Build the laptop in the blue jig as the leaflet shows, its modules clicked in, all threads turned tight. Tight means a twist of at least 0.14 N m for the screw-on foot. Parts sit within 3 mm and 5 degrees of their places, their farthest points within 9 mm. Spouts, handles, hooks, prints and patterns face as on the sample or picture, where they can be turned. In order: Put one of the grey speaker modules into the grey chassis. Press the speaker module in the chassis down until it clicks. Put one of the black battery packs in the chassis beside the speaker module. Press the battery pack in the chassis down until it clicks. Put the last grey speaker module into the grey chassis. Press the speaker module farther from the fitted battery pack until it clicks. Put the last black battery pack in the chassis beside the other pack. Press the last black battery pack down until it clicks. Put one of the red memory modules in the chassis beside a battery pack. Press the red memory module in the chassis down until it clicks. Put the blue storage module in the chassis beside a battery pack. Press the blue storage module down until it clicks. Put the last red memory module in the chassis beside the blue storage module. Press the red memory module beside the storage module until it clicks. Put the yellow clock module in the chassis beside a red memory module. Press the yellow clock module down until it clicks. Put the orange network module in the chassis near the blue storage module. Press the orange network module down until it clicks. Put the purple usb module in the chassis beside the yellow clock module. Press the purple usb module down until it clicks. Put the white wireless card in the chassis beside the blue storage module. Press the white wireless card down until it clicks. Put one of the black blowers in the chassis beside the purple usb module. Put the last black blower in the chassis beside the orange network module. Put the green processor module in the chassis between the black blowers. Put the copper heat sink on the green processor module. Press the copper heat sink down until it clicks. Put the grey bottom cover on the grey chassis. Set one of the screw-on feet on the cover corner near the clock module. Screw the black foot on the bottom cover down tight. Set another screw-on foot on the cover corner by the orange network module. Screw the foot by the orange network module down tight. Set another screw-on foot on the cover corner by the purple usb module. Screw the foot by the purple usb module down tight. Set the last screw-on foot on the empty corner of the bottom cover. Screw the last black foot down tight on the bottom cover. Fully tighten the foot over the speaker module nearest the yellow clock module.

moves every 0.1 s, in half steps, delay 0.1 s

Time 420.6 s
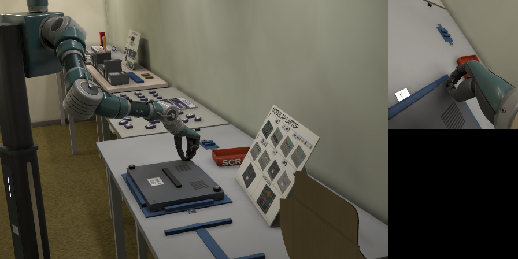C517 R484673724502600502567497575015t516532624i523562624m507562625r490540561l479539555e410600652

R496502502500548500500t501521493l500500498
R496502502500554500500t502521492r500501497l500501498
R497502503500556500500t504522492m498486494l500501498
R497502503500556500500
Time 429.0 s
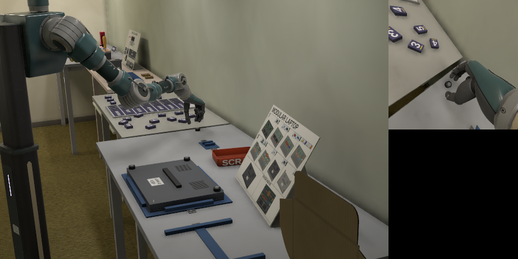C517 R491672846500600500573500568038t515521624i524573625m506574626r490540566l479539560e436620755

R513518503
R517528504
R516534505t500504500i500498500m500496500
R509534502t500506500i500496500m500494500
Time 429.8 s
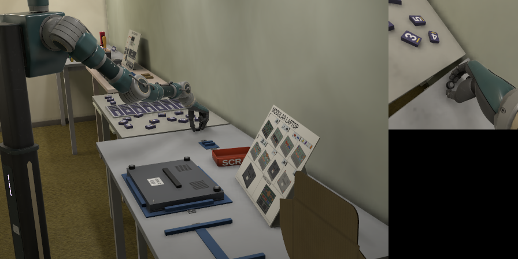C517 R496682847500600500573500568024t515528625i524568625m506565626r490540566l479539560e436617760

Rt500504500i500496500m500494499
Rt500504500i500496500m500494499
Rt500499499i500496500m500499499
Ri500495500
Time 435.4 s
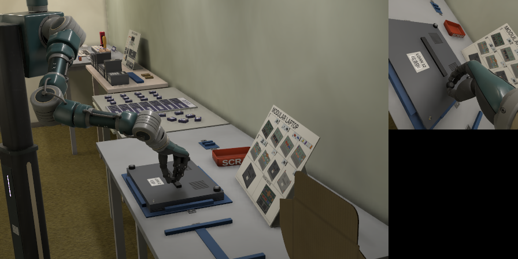C517 R474664643501600500565499576016t515530624i524562625m506561625r490543556l478541551e384603651

R452514420
R462522439
R478526467
R492522488
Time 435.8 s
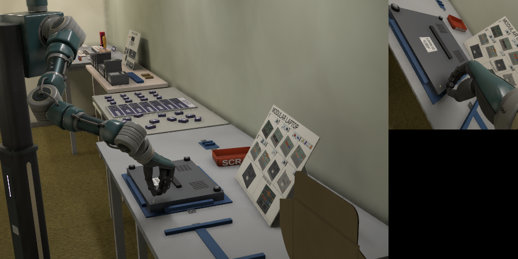C517 R466668629501600500565500576016t515530624i524562625m506561625r490543556l478541551e384602650

R499514502
hold
hold
hold
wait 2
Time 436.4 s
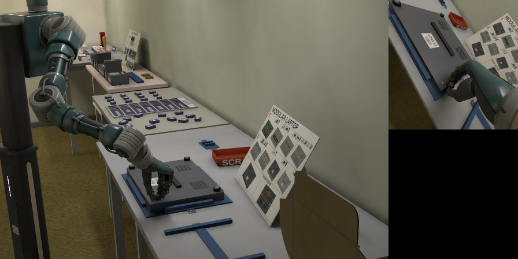C517 R466670629500600500565500576016t515530624i524562625m506561625r490543556l478541551e385603651

R502498504
R503498505
hold
hold
hold
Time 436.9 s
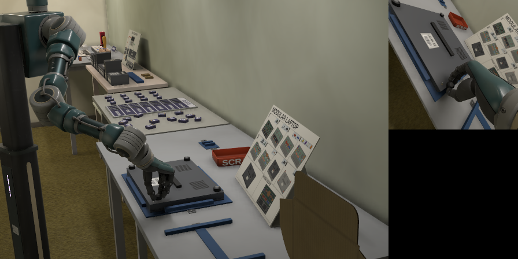C517 R467670629500600500565500576016t515530624i524562625m506561625r490543556l478541551e385603651

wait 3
R490504512
R481508521
R478508521
R485504516
R492502509
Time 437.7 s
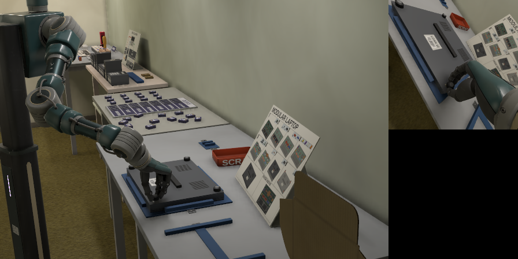C517 R463671632500600500565500576016t515530624i524562625m506561625r490543556l478541551e380604652

Rt499509498
hold
hold
hold
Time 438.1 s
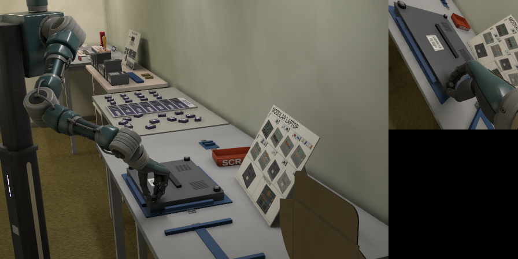C517 R463671633500600500565500576017t515530625i523562625m506561625r490543556l478541551e380604652

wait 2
R500500503
R502502504
R501504506
R499504504
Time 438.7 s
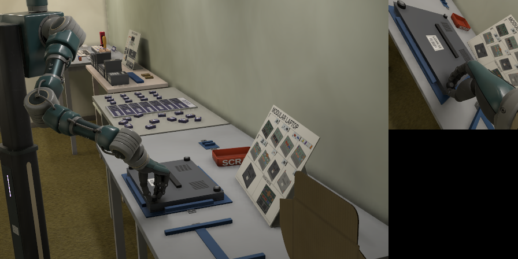C517 R463672633500600500565500576017t514530625i523562625m506561625r490543556l478541551e380605652

R500504503t501510497i500497499
R500504503
hold
hold
hold
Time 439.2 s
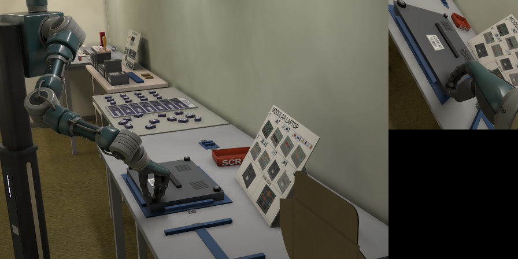C517 R463672633500600500565500576018t515528625i524562626m506561625r490543556l478541551e381605652

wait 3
Rt500505499i500499500m500497499
R500500503t500501500i500500501m500499500
Rt500499500i500501500m500501500
R500498503t500499500i500502500m500502500
Rt500498500i500503500m500503500
R497498503i500503500
Ri500501500
Rm500502500r500499501l500499501
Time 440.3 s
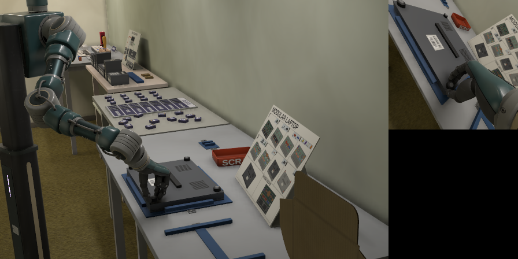C517 R463672633500600500565500576023t515526625i524565625m506563625r490543556l478541551e380605652

R500498503i500501500m500502500r500499502l501498503
R502500504501498498500t500498500i500503500m500504500r500498506l501498505
R502500504503498497500m500504500r500499504
R499502517503500497500t500499500r500497504
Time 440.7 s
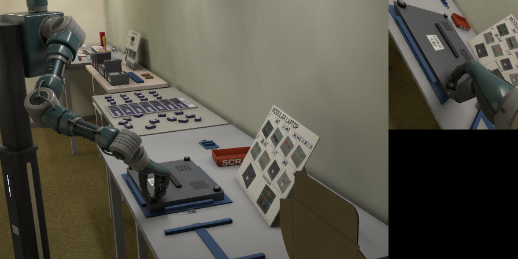C517 R463672633501600500565499576026t515526625i524567625m506566625r490541560l479539555e381605652

R493502541503500497500i500501500r500498503l500500502
R501500552r500499503
R525498546501500498500t501503499r500500502l500500502
R546500522t501504499l500500502
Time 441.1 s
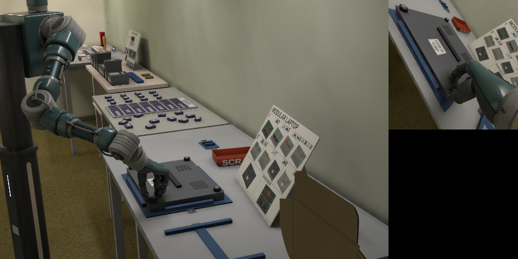C517 R463673640503600502565497576031t515522625i524568625m506569625r490539564l479539557e378607654

R550500492t499504499r500501501
R533500465r500501501
R505500453500500500500r500501501
R475500461t497497500
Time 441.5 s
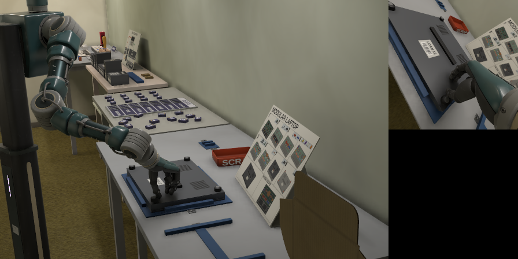C517 R471673638503600502565497576023t516530623i524568625m506569625r490540565l478539559e387607653

R451500481t498494501r500500501
R446500510t500493501
R459498539t504494502e452502505
R489498552t507498501
